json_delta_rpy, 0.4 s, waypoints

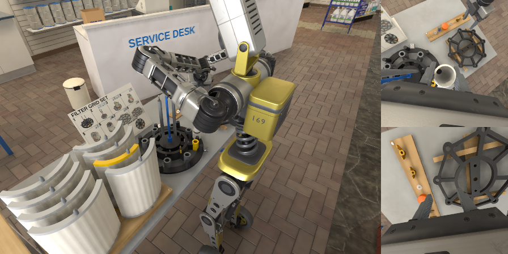R 486 -436 122, 0 0 -100, -100 -1 0, 60. L 346 -145 307, 37 -37 -85, -71 -71 0, 41. Base. Camera -227 696 887, 46 -62 -63, -81 -59 0

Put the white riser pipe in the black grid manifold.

{"right": {"position": {"x": -0.1, "y": -0.1, "z": 0.1}}, "left": {"position": {"x": 0.0, "y": -1.0, "z": -2.3}, "rotation": {"roll": 0.0, "pitch": -0.5, "yaw": 0.0}, "grip": 0.28}, "base": {"forward": -0.1, "left": -0.1, "turn_left": 0.0}}
